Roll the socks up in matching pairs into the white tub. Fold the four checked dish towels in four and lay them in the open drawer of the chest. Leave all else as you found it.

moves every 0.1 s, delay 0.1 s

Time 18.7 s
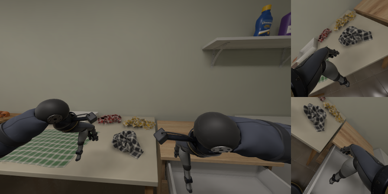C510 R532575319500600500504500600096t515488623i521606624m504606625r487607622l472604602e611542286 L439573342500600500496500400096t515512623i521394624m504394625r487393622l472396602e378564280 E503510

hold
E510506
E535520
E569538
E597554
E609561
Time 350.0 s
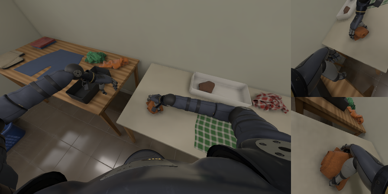C555 R518663341500600500440500580096t515485621i521612620m504611622r488610619l472608600e605598290 L445623346500600500418500443050t515486625i521421625m504421625r487420622l473418609e378571270 E492555

Rt500504502i500496503m500496502r500495502l500497502
Rt500504501i500495502m500495501r500494501l500497502
R500499500t500504501i500493502m500494500
Rt500511503i500495502m500497500r499494500l500496502
Rt500526504i500490502m500493501l501496502
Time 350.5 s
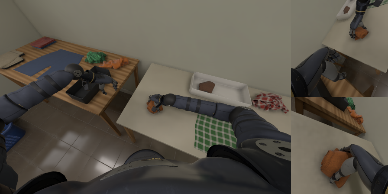C555 R518663342500600500440500580096t515490624i521601626m504604625r488603622l472603603e605598290 L445623346500600500418500443050t515486625i521421625m504421625r487420622l473418609e378571270 E492555

Rt501534503i500486503m500491501r500496500
Rt501531500i500485502m500491501l500498501
Rt501525496i500487501m500492500r500497500l500498501
Rt501520494i500486499m500490499r500496500l500497502
Rt502521489i500476494m500477497r500488500l500490504
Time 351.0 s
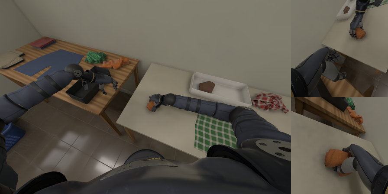C555 R518663342500600500440500580046t516528626i521585629m504593626r488598622l472598606e605598290 L445623346500600500418500443050t515486625i521421625m504421625r487420622l473418609e378571270 E492555

Rt501510494i500484496m500481498r500486500l500489503
Rt500495499i500496497m500492499r500491500l500494502
Rt498474505i500513500m500511501r500502500l500503499
Rt498463504i500521500m500519501r500508500l500509497
Rt499466502i500521500m500516501r500508500l500507498
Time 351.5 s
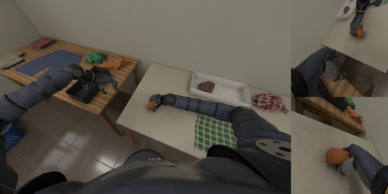C555 R518663341500600500440500580027t516533622i521573625m504576624r488585622l473586610e605598290 L445623346500600500418500443050t515486625i521421625m504421625r487420622l473418609e378571270 E492555

Rt499481500i500512500l500505498
Ri500504500
Rt500499500
Rt500504500i500496500m500497500r500497500l500498501
Rt501514501i500493501m500496500r500494500l500495502
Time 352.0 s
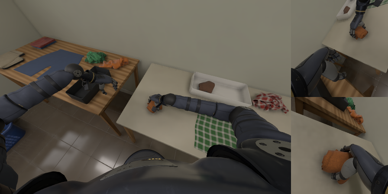C555 R518663342500600500440500580077t515501624i521593625m504592625r488593622l473594607e605598290 L445623346500600500418500443050t515486625i521421625m504421625r487420622l473418609e378571270 E492555

Rt501529498i500485500m500492499
Rt502535495i500482499m500490499r500494500l500495501
Rt502525495i500485498m500489499r500493500l500493500
Rt501511497i500488498m500487499r500486500l500486500
Rt500501500i500493499r500486500l499489500
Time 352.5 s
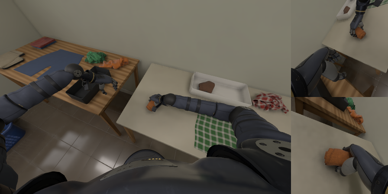C555 R518663342500600500440500580028t517534621i521574625m504581624r488585622l473586610e605598290 L445623346500600500418500443050t515486625i521421625m504421625r487420622l473418609e378571270 E492555

Rt499494501i500499500m500497500r500493500l500494500
Rt498484503i500508501m500506501r500504500l500505500
Rt498478502i500513501m500510501r500510500l500509500
Rt499480502i500512501m500509501r500509499l500509500
Rt500489500i500506500
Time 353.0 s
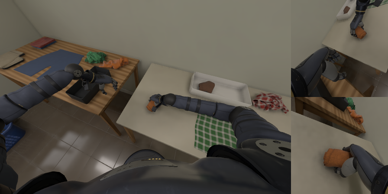C555 R518663342500600500440500580042t515521624i521577625m504578625r487578622l472581610e605598290 L445623346500600500418500443050t515486625i521421625m504421625r487420622l473418609e378571270 E492555

Rt500496500
Rr500501500
Rt500503500i500497500m500497500r500497500l500497500
Rt500510500i500496500m500498500r500494500l500494500
Rt501519498i500491500m500496499
Rt502526496i500488499m500494499r500496500l500496500
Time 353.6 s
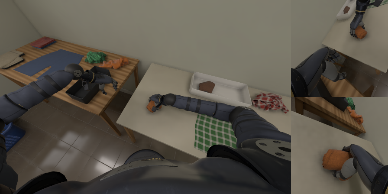C555 R518663342500600500440500580053t515513624i521581625m504581625r487581621l472582610e605598290 L445623346500600500418500443050t515486625i521421625m504421625r487420622l473418609e378571270 E492555

Rt502522495i500488498m500492499r500495500l500496500
Rt501511498i500492499m500493500r500493500l500494500
Rt500502500m500495500r500493500l500494500
Rt499496501i500499500m500498500r500497500l500497500
Rt499490502i500502500m500501500r500501500l500501500
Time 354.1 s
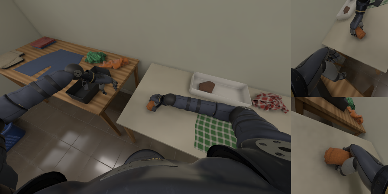C555 R518663342500600500440500580021t517535621i521569624m504573625r487572621l472574610e605598290 L445623346500600500418500443050t515486625i521421625m504421625r487420622l473418609e378571270 E492555

Rt498486503i500505501m500502501r500503500l500503500
Rt499487502r500503500
Rt499491501i500503501
Rt500500501i500498500m500497500r500498500l500498500
Rt501510499m500498500r500494500l500495500
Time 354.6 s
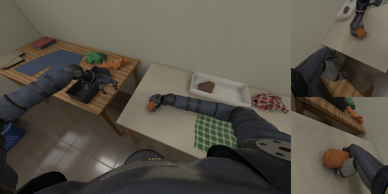C555 R518663342500600500440500580040t515519624i521574625m504574625r487574621l472576610e605598290 L445623346500600500418500443050t515486625i521421625m504421625r487420622l473418609e378571270 E492555

Rt501519497i500492499m500496499
Rt502526493i500488497m500494498r500495500l500496500
Rt502521493i500489497m500494498r500497500l500497500
Rt501515495i499491498m500494499r500496500l500496500
Rt501513495i499490498m500495499r500496500
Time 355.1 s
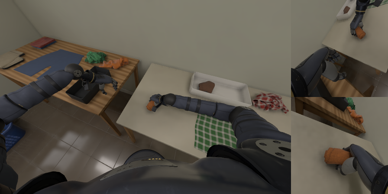C555 R518663342500600500440500580013t517539621i521566624m504567624r487568622l472569610e605598290 L445623346500600500418500443050t515486625i521421625m504421625r487420622l473418609e378571270 E492555

Rt502521490i499486496m500493498l500497500
Rt503525488i500483495m500492498r500497500l500497499
Rt503527487i500482494m501492498r500497500
Rt503526487m501492498
Ri499482494m501492497r500496500l500498500
Rt502522489i499484495m500492497
Rt501519492i499485496m500493498
Rt501517493i499487496m500494498l501499500
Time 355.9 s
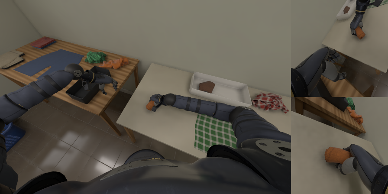C555 R518663342500600500440500580010t517539622i521565625m504564624r487562622l472563609e605598290 L445623346500600500418500443050t515486625i521421625m504421625r487420622l473418609e378571270 E492555

Rt501514495i499488497m500495499
Rt500512496i500489497r501497499l500498500
Rt500510497i500491498m500496499
Rt500508497i500492498m500497499
Rt500506498i500494499m500498500
Rt499504499i500495499m500499500
R500494499t499504499r500498500 L501499500500497500500
R500486499t499503499i500495499 L501497500500494500500
R500480500t499503499i500496499 L501496500500493500500
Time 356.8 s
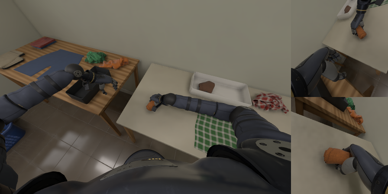C555 R518661341500600500440500580014t516536623i521565625m504564625r488560622l472561609e605598290 L445623346501600500420500440050t515486625i521421625m504421625r487420622l473418609e378571269 E492555

R500479500500500499500t499502500 L501497500500491500500
R500477500500501499500i500497500m500499500 L500497500500489500500
R499475500500502500500 L499497500500487501500
R499473499500504500500t500503499 L498497499501485501500
R498472498500506500500r500498499l500499500e499492507 L497496499501483500500
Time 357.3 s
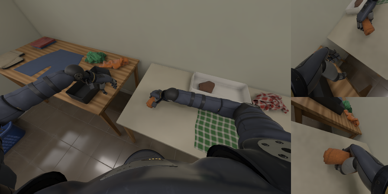C555 R518649341500600500442500582015t516534624i521564626m504564625r488560622l472561609e607594292 L445621346500600500433500425050t515486625i521421625m504421625r487420622l473418609e377570268 E492555

R496472499500506500500t500502500 L495496498500482500500
R494474499499506500500i500498499 L493497498500482500500
R494476498499506500500 L491498498500483500500
R494478498500506500500l500499500 L490498498500484500500
R494480498500505500500t500502499 L490498497500486500500
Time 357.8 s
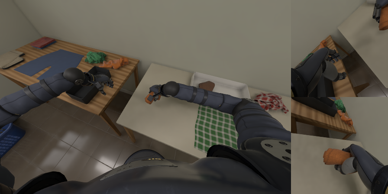C555 R515635340500600500452500588016t515533625i521564626m504563625r488559621l472560609e605591296 L441620345500600500461500408050t515486625i521421625m504421625r487420622l473418609e375570266 E492555

R494483498500504500500 L491498497500488500500
R494486499500503500500 L491499498500489500500
R495488499500503500500 L492500498500490500500
R497493499 L495500499
hold
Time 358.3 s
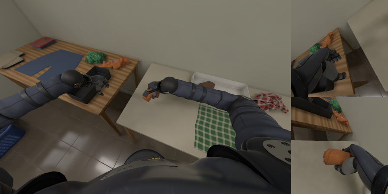C555 R512627340500600500458500591017t515532624i521564625m504563625r488559621l472559609e601591300 L437619344500600500481500402050t515486625i521421625m504421625r487420622l473418609e374571263 E492555

hold
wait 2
B500500498
B500500495
B500500492
B500500490
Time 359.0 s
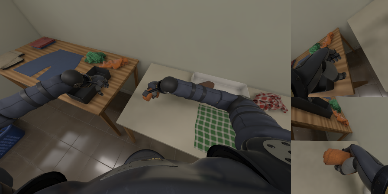C555 R512627340500600500458500591017t515532624i521564625m504563625r488559621l472559609e602591300 L437619344500600500481500402050t515486625i521421625m504421625r487420622l473418609e374571263 E492555

B500500488
B500500486
B501500485
B501500484
B500500483
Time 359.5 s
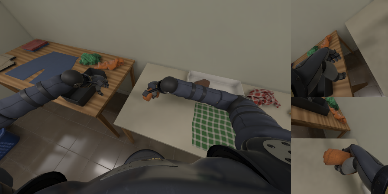C555 R512627340500600500458500591017t515532624i521564625m504563625r488559621l472559609e602591300 L437619344500600500481500402050t515486625i521421625m504421625r487420622l473418609e374571264 E492555

B500500483
B500500483
B500500484
B500500485
B501500487
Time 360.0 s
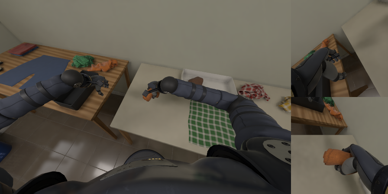C555 R512627340500600500458500591017t515532624i521564625m504563625r488559621l472559609e601591300 L437619344500600500481500402050t515486625i521421625m504421625r487420622l473418609e374571263 E492555

B501500489
B500500491
L500500500500499500500 B500500493
B500500495
L500500499
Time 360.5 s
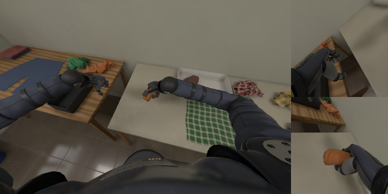C555 R512627340500600500458500591017t515532624i521564625m504563625r488559621l472559609e601591300 L437619344500600500482500402050t515486625i521421625m504421625r487420622l473418609e374571263 E492555

B500500498
B500500497
B500500494
B500500492
B500500489
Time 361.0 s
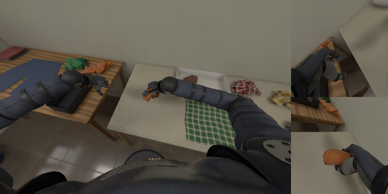C555 R512627340500600500458500591017t515532624i521564625m504563625r488559621l472559609e601591300 L437619344500600500482500402050t515486625i521421625m504421625r487420622l473418609e374571263 E492555

B500500487
B500500486
B500500485
Rr500499500 B501500484
B501500483
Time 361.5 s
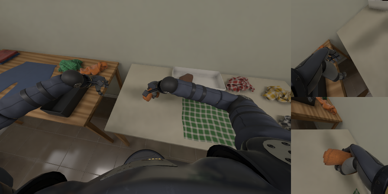C555 R512627340500600500458500591017t515532624i521564625m504563625r488559621l472559609e601591300 L437619344500600500482500402050t515486625i521421625m504421625r487420622l473418609e374571263 E492555

B500500483
B500500483
B500500484
B500500486
B500500487
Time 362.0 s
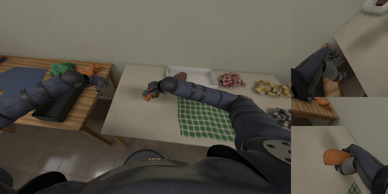C555 R512627340500600500458500591017t515532624i521564625m504563625r488558622l472559609e601591300 L437619344500600500482500402050t515486625i521421625m504421625r487420622l473418609e374571263 E492555

B501500488
B500500490
B500500493
B500500496
hold
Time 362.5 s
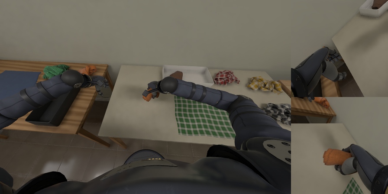C555 R512627340500600500458500591017t515532624i521564625m504563625r488558622l472559609e601591300 L437619344500600500482500402050t515486625i521421625m504421625r487420622l473418609e374571263 E492555

B500500498
B500500497
B500500494
B500500492
B500500489
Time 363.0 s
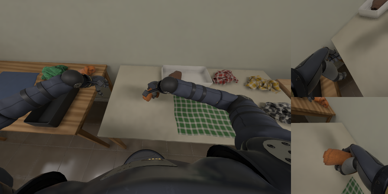C555 R512627340500600500458500591017t515532624i521564625m504563625r488558622l472559609e601591300 L437619344500600500482500402050t515486625i521421625m504421625r487420622l473418609e374571263 E492555

B500500488
B501500486
B501500485
B500500484
B500500483
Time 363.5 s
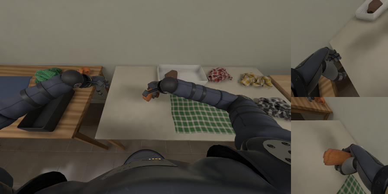C555 R512627340500600500458500591017t515532624i521564625m504563625r488558622l472559609e601591300 L437619344500600500482500402050t515486625i521421625m504421625r487420622l473418609e374571263 E492555

B500500483
B500500483
B500500484
B501500485
B501500487
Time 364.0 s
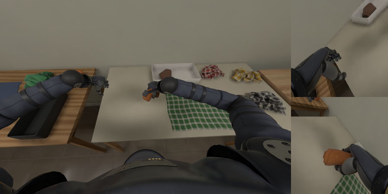C555 R512627340500600500458500591017t515532624i521564625m504563625r488558622l472559609e601591300 L437619344500600500482500402050t515486625i521421625m504421625r487420622l473418609e374571263 E492555

B500500488
B500500490
B500500493
B500500496
hold
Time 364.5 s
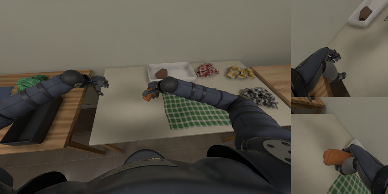C555 R512627340500600500458500591017t515532624i521564625m504563625r488558622l472559609e601591300 L437619344500600500482500402050t515486625i521421625m504421625r487420622l473418609e374571263 E492555

B500500498
B500500497
B500500494
B500500492
B500500489
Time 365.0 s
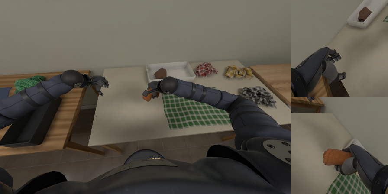C555 R512627340500600500458500591017t515532624i521564625m504563625r488558622l472559609e601591300 L437619344500600500482500402050t515486625i521421625m504421625r487420622l473418609e374571263 E492555

B500500487
B501500486
B501500485
B500500484
B500500483
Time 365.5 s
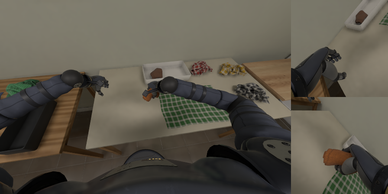C555 R512627340500600500458500591017t515532624i521564625m504563625r488558622l472559609e601591300 L437619344500600500482500402050t515486625i521421625m504421625r487420622l473418609e374571263 E492555

B500500483
B500500483
B500500484
B501500486
B501500488
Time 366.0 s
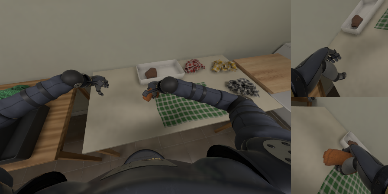C555 R512627340500600500458500591017t515532624i521564625m504563625r488558622l472559609e601591300 L437619344500600500482500402050t515486625i521421625m504421625r487420622l473418609e374571263 E492555

B500500489
B500500491
B500500494
B500500497
hold
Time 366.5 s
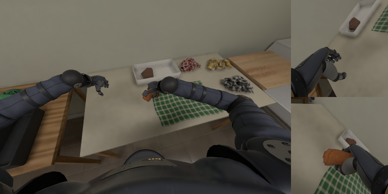C555 R512627340500600500458500591017t515532624i521564625m504563625r488558622l472559609e601591300 L437619344500600500482500402050t515486625i521421625m504421625r487420622l473418609e374571263 E492555

B500500498
B500500496
B500500493
B500500491
B500500488
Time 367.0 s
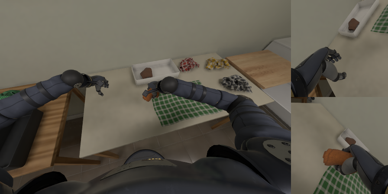C555 R512627340500600500458500591017t515532624i521564625m504563625r488558622l472559609e601591300 L437619344500600500482500402050t515486625i521421625m504421625r487420622l473418609e374571264 E492555

B500500486
B501500485
B501500485
B500500484
B500500483
